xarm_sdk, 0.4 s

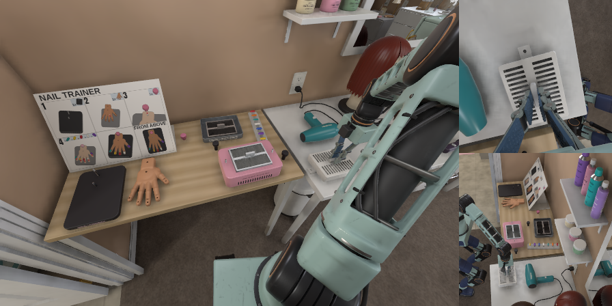R 442 -318 47, -1 0 -100, -98 -22 1, 12. Base. Camera -2 131 598, 66 -3 -75, -5 -100 0
arm.set_servo_cartesian([442.0, -318.0, 47.2, 179.6, 0.3, -77.3])
arm.set_gripper_position(74)
base.move(0.0, 0.0, 0.0)

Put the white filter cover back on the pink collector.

arm.set_servo_cartesian([442.2, -312.5, 95.0, 179.7, 0.3, -77.3])
arm.set_gripper_position(0)
base.move(-0.1, 0.0, 0.0)
